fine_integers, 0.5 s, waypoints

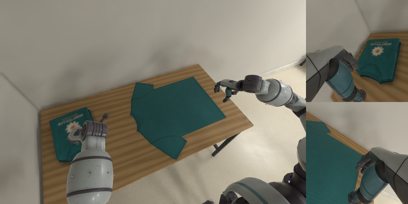R 670 -167 243, 0 0 -100, 100 1 0, 71, tips 22 12 153, 30 103 155, 6 104 154. L 612 725 280, 1 1 -100, -55 -84 -1, 70, tips 22 -12 153, 30 -103 155, 6 -103 154. Base. Camera 198 529 1080, 55 -22 -81, -34 -94 3
67010,-16719,24256,-22109,-22307,31,7056,2155,1236,15318,2975,10307,15486,588,10357,15450,61189,72475,28011,-29973,8973,-70,7050,2167,-1240,15320,2970,-10311,15484,595,-10349,15446,0,0,0

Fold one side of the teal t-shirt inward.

66090,-18685,20887,-22010,-22398,41,5382,2164,1970,15318,2972,9434,15492,589,9453,15404,60097,62192,24867,-29677,10041,-86,5950,2131,-1865,15331,2969,-9716,15490,595,-9768,15448,-4,-2,0
